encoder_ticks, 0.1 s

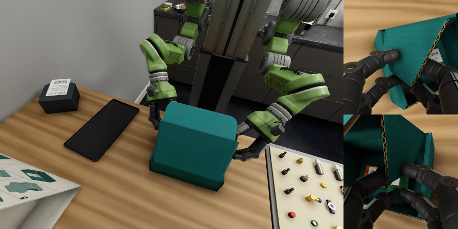R joints 6 -33 78 72 59 -99 116, 558 -134 1006, 55 41 -72, 19 -91 -37, 0, tips 20 -6 147, 18 9 146, -18 4 146, -18 -6 146. L joints 1 -31 85 59 58 -95 110, 570 83 1009, 51 -48 -72, -31 -88 36, 0, tips 18 7 147, 18 -9 145, -18 -6 146, -18 3 146. Torso joints 732. Base. Camera 879 -53 1427, -67 -15 -73, -30 95 9
2119,1675,2932,2864,2715,916,3363,0,20,-6,147,18,9,146,-18,4,146,-18,-6,146,2059,1690,3014,2723,2711,963,3295,0,18,7,147,18,-9,145,-18,-6,146,-18,3,146,732,0,0,2048

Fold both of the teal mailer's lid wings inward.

2118,1686,2922,2842,2725,907,3353,0,19,19,131,18,-26,125,-18,-29,123,-18,25,124,2061,1703,3001,2695,2721,951,3294,0,19,-20,132,18,25,125,-18,25,125,-18,-28,123,730,0,0,2048
